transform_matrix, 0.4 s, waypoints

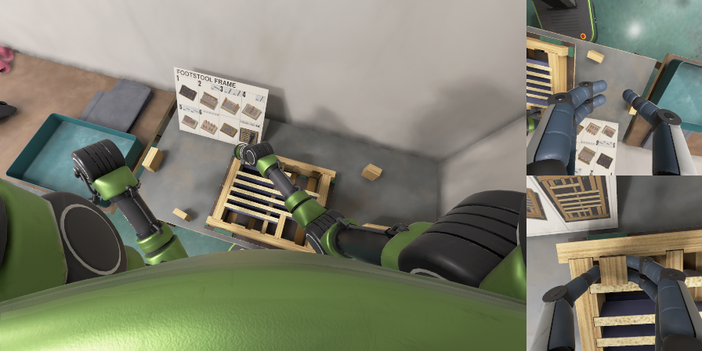R 526 58 874, 32 -10 -94, -29 -96 0, 31, tips 0 -25 145, 12 23 146, -12 23 146. L 304 420 1114, 0 0 -100, 15 99 0, 22, tips 0 21 146, 12 -18 146, -12 -19 147. Base. Head 0 69. Camera 88 2 1778, 36 0 -93, 0 -100 0
right matrix: 0.901 -0.293 0.319 0.526 -0.275 -0.956 -0.099 0.058 0.334 0.001 -0.943 0.874; gripper: 0.031; thumb: 0.000 -0.025 0.145; index: 0.012 0.023 0.146; middle: -0.012 0.023 0.146
left matrix: -0.988 0.152 -0.003 0.304 0.152 0.988 -0.001 0.420 0.002 -0.002 -1.000 1.114; gripper: 0.022; thumb: 0.000 0.021 0.146; index: 0.012 -0.018 0.146; middle: -0.012 -0.019 0.147
base: 0.000 0.000 0.000
head: -0.002 1.201

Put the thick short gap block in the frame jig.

right matrix: 0.901 -0.292 0.321 0.527 -0.275 -0.956 -0.100 0.058 0.337 0.002 -0.942 0.874; gripper: 0.039; thumb: 0.000 -0.028 0.145; index: 0.012 0.027 0.147; middle: -0.012 0.027 0.146
left matrix: -0.987 0.158 0.004 0.304 0.158 0.987 -0.004 0.419 -0.005 -0.003 -1.000 1.114
